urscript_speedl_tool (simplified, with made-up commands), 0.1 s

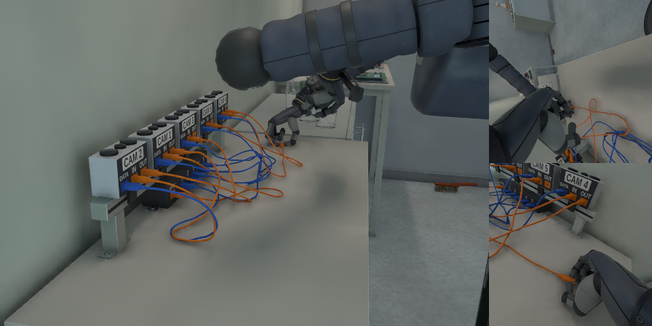R 113 401 1384, -3 94 -34, -100 -5 -4, 1, tips 19 34 106, 18 58 108, 6 43 74, -10 40 67, -21 39 59. L 157 246 1124, -58 71 40, -73 -24 -64, 12, tips 17 -28 106, 17 -66 107, 7 -44 74, -10 -40 66, -22 -39 60. Base. Camera 397, 0 31 95, 100 -1 0

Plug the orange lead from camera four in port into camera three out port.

right: speedl(in_tool([0.000, 0.000, 0.000, 0.00, 0.00, 0.00]), a=5)
right: rq_move(254)
right: set_thumb([0.008, 0.029, -0.008])
right: set_index([0.001, -0.021, -0.008])
right: set_middle([0.011, -0.003, -0.012])
right: set_ring([0.000, 0.000, -0.010])
right: set_little([0.000, 0.000, 0.000])
left: speedl(in_tool([0.000, 0.000, 0.000, 0.00, 0.00, 0.00]), a=5)
left: rq_move(223)
left: set_thumb([0.000, 0.000, 0.000])
left: set_index([0.000, 0.000, 0.000])
left: set_middle([0.000, 0.000, 0.000])
left: set_ring([0.000, 0.000, 0.000])
left: set_little([0.000, 0.000, 0.000])
set_base([0.000, 0.000, 0.00])
